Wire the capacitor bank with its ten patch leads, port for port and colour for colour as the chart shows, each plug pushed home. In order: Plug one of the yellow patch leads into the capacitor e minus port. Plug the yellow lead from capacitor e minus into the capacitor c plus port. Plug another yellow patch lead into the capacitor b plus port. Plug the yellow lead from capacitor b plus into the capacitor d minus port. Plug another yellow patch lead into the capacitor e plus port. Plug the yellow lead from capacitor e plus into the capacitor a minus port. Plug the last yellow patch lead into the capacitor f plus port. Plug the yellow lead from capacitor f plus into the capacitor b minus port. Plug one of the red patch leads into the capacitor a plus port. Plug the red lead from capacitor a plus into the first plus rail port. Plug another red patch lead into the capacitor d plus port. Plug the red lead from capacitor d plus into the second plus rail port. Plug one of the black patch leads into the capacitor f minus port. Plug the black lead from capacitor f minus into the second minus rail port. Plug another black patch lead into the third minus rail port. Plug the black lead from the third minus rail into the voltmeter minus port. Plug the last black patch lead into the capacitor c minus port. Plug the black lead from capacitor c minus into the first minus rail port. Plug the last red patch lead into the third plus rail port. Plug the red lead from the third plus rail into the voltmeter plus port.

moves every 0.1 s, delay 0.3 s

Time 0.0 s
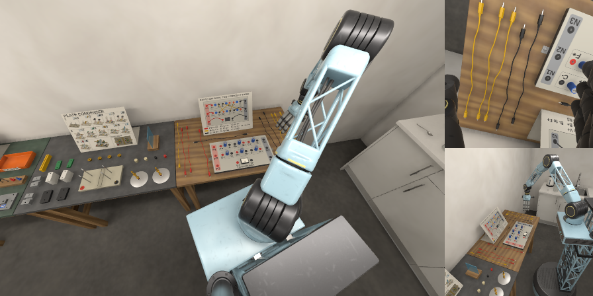C555 R616701437500600499409500458152t500408676i530590678m500590678r470590678e585545367

hold
Ri500503499r500503499
Ri500513494r500513494
Ri500520490r500520490
Ri500528483r500528483
Ri500522485r500522485
Ri500512491r500512491
Ri500506495r500506495
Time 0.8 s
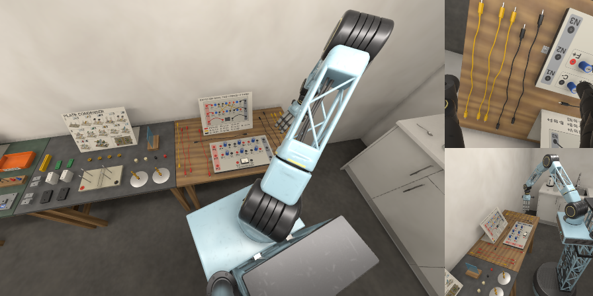C555 R616701437500600499409500458152t500408676i530610668m500590678r470610668e585545367

Ri500503497r500503497
hold
R500496500t500504500i500502498m500497500r500502498
R500489500t500507500m500493500
R500479500t500510500m500490500
R499471499t500510499m500490499
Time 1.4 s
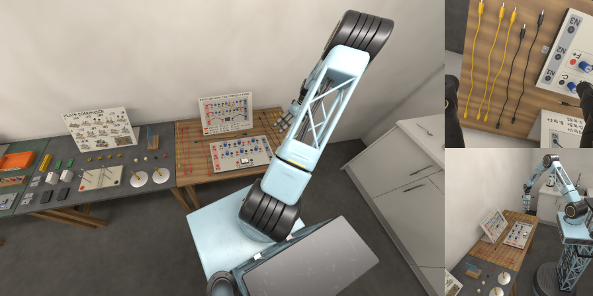C555 R616701437500600500409500458152t500407676i530622660m500590678r470622660e585545367

R499471499t500510499m500490499
R500477500t500508500m500490500
R500487500t500507500m500490500
R500494501t500506500m500489500
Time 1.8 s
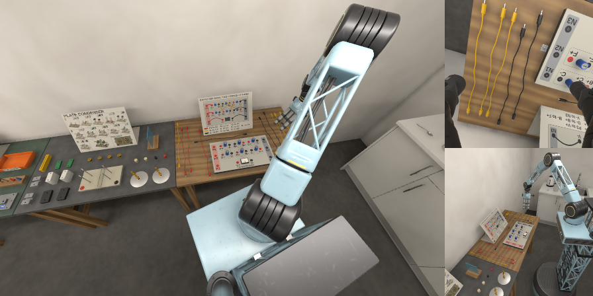C555 R616693437500600500409500458138t500418676i530622660m500579678r470622660e583541364

Rt500507500m500489500
Rt500507500m500488500
Rt500508499m500488500
Rt500508500m500488500
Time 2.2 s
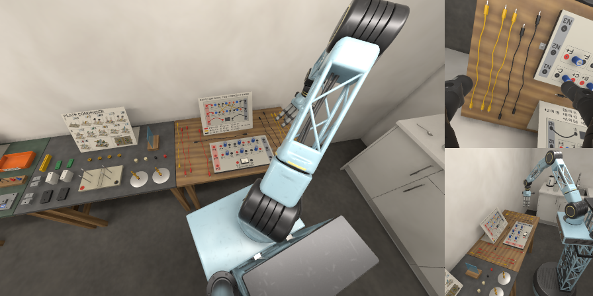C555 R616687437500600500409500458117t500427676i530622660m500567678r470622660e582537361

Rt500509499m500489497 B502500494
Rt500509500m500489492 B505500480
R501500499t500509500m500489487 B510500463
R502501499t500510500m500489485 B514499449
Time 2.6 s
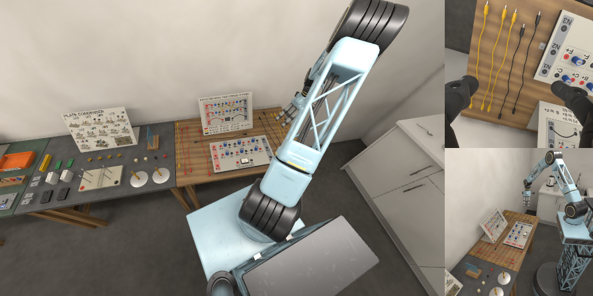C555 R616687437500600500409500458094t500435676i530622660m500552678r470622660e582537361

Rt500510500m500490490 B517499440
R501500500t500510495m500490495 B517499438
Rt500510491m500490499 B516499443
Rt500511486m500489500 B513499453
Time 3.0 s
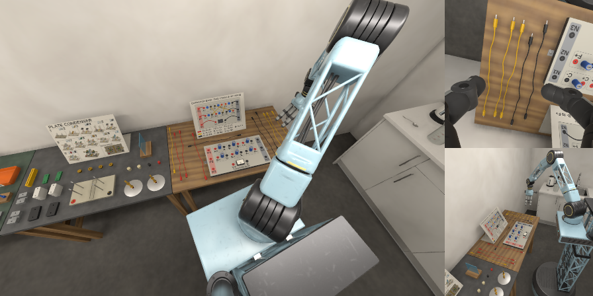C555 R616687437500600499409500458069t500444676i530622660m500537665r470622660e582537361

Rt500510486m500495500 B509500468
R498500500t500510490m500495500 B504500485
R497499500t500508495m500497500
Rt500507499
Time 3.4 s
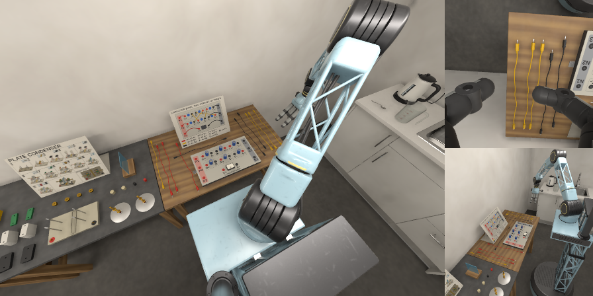C556 R616687437500600499409500458044t500458668i530622660m500525660r470622660e582537361

Rt500506501
Rt500506501
Rt500506500
Rt500505500
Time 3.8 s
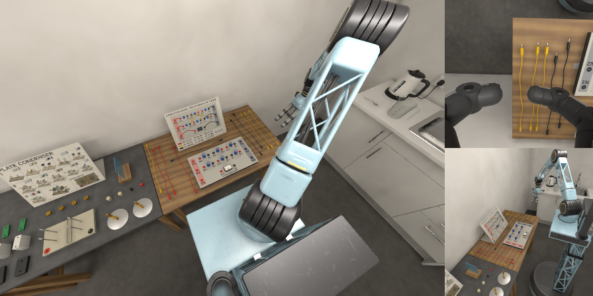C555 R616687437500600500409500458028t500469657i530622660m500520660r470622660e582537361

R500500500t500505500
Rt500502499i500502498m500495498r500502498
Ri500503497m500499500r500503497
Rt500501500i500504496r500504496
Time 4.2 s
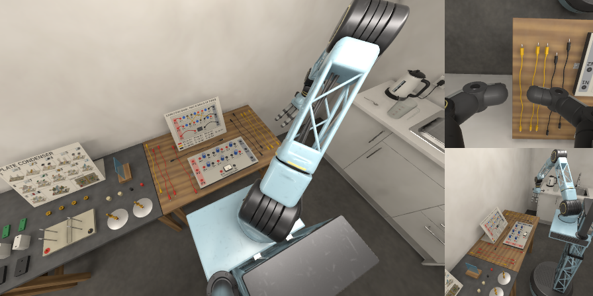C555 R616687437500600500409500458021t500475658i530622659m500520660r470622659e582537361

R499499500500502500500
R499499500500506501500
R499498501500512501500m500501500
R499497502501518502500
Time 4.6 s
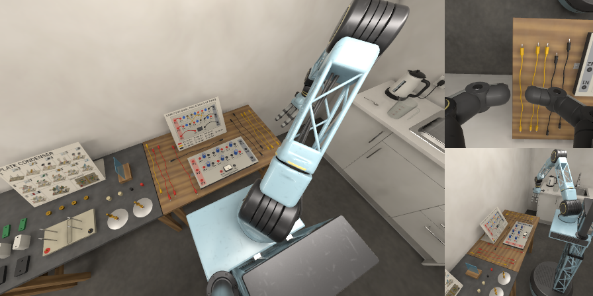C555 R616687437500600500409500458017t500477658i530621660m500518660r470621660e582537361

R497496504502525502500
R497494504502531502500
R496493504502534502500
R496492504502535502500
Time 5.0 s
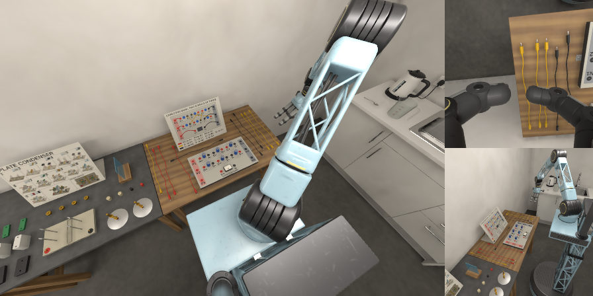C555 R615686438498600500404498473018t500478658i530622660m500519660r470622660e581537361

R496492505503536501500
R496492505503536500500
R496493505503535500500
R496493505503535499500
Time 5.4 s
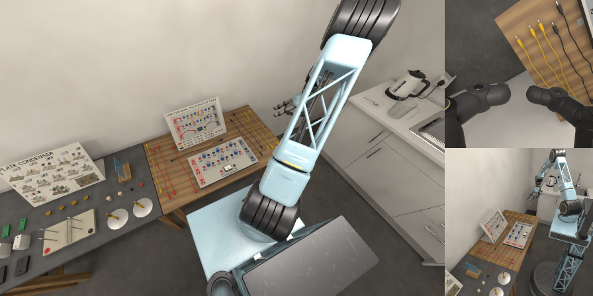C555 R614683439497600504402496521018t500478658i530622660m500519660r470622660e576535362

R497493505502536499500e469496508
R496492505502536499500e466498510
R496493505501535498500
R497493504501535497500
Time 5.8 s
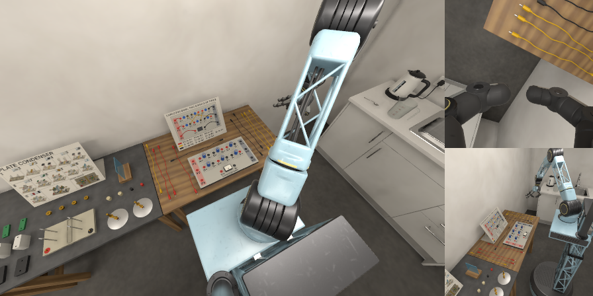C555 R613680442501600510426494567018t500478658i530622660m500519660r470622660e567532363

R497494504501536497500
R497494504501536497500
R497495503500536497500
R498496503499536497500
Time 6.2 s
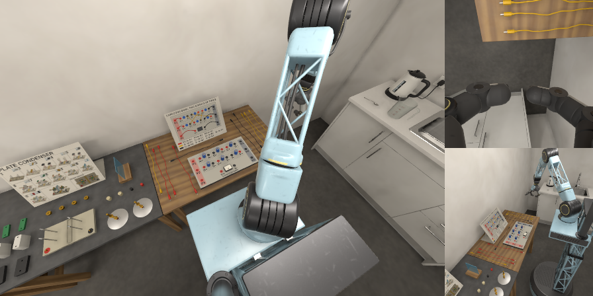C555 R612677444509599509476493597018t500478658i530622660m500519660r470622660e549532369

R498497503499535497500
R499497503499535498500
R499498501498533498500
R500499500498528498500
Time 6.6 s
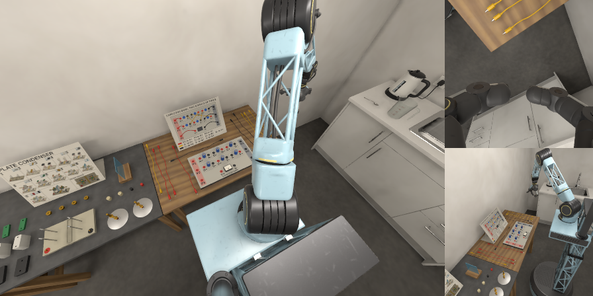C555 R611675445516599503528493596018t500478658i530622660m500519660r470622660e536538376

R500500500499521498500
R500500500499515499500e490512509
R500500500499509500500
hold
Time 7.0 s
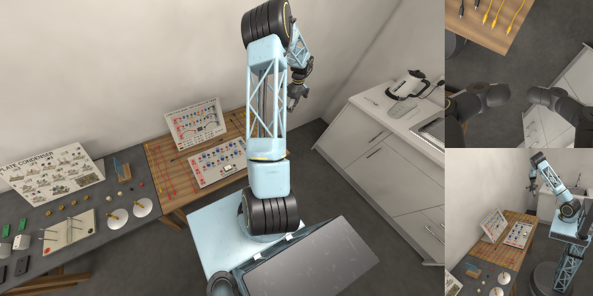C555 R611674446518598494564493577018t500478658i530622660m500519660r470622660e529543380

hold
hold
hold
R500501500
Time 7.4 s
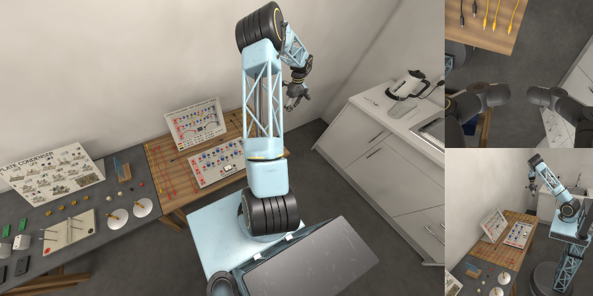C556 R611674446518598490575493566018t500478658i530622660m500519660r470622660e527547383

R500504500e499504500
R500508499e499509499
R500512500e499513499
R500516500e500516499
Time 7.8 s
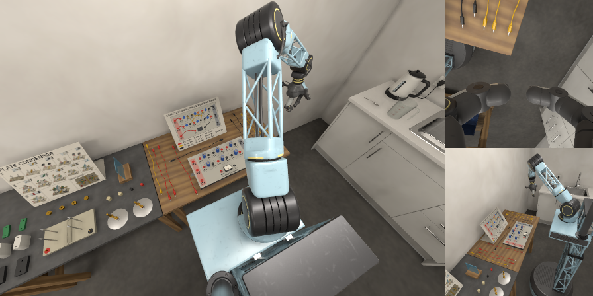C555 R611674446518598490574493567018t500478658i530622660m500519660r470622660e527547383

R500520500e500520500
R500524499e500523501
R500527500e500524502
R500525500e500522501
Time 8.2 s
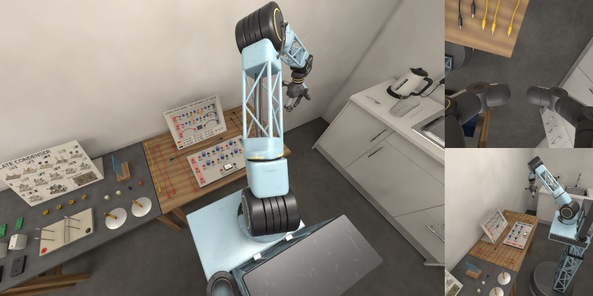C555 R611674446518598490574493567018t500478658i530622660m500519660r470622660e527547383

R500522500e500521500
R500519500e500520499
R500520500e500521499
R500521500e500521499
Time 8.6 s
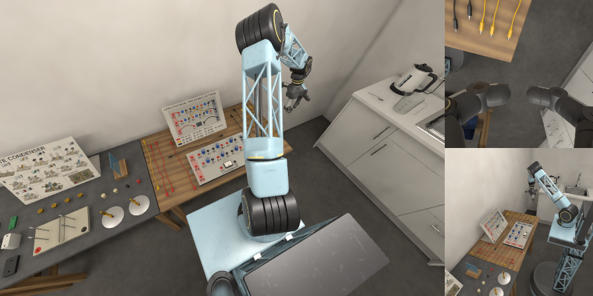C556 R611676445518598490574493567018t500478658i530622660m500519660r470622660e527547383

R500523500e499522500
R500521500e499521500
R500520500e499520500
R500519500e500519499
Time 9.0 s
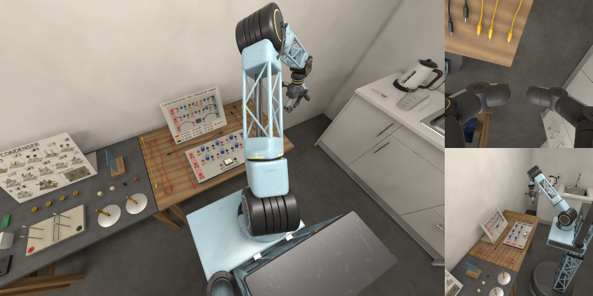C555 R611676446518598490574493567018t500478658i530622660m500519660r470622660e527546383

R500520499e500520499
R500522500e500521499
R500521500e499521500
R500520500e499520500
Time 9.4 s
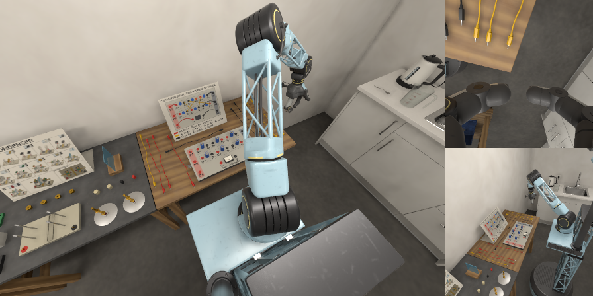C555 R611676446518598490574493567018t500478658i530622660m500519660r470622660e527547383

R500519500e499519499
R500521500e500520500
R500519500e500519499
R500520500e500520499
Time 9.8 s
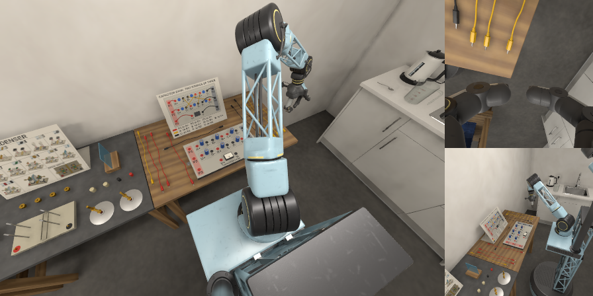C555 R611676446518598490574493567018t500478658i530622660m500519660r470622660e527548383

R500520500e499521499
R499521500e499521500
R499520500e499520500
R500520499e500519499
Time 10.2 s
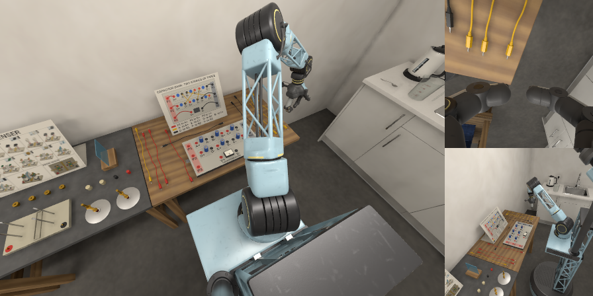C555 R611675446518598490574493567018t500478658i530622660m500519660r470622660e527546383

R500521499e500521500
R500521500e500521500
R500520500e500521500
R500520500e500520499
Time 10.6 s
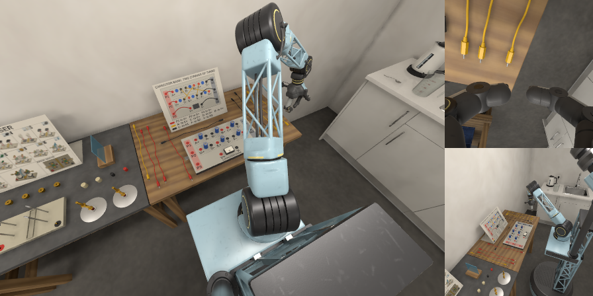C555 R611676446518598490574493567018t500478658i530622660m500519660r470622660e527547383

R500519500e500520499
R500516500e499519498
R500511500e499514498
R500507500e499508499
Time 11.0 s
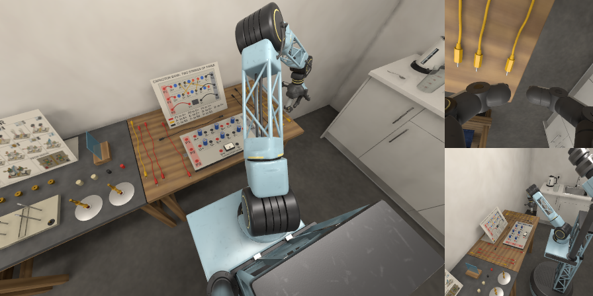C555 R611675446518598490574493567018t500478658i530622660m500519660r470622660e527546383

hold
hold
hold
hold
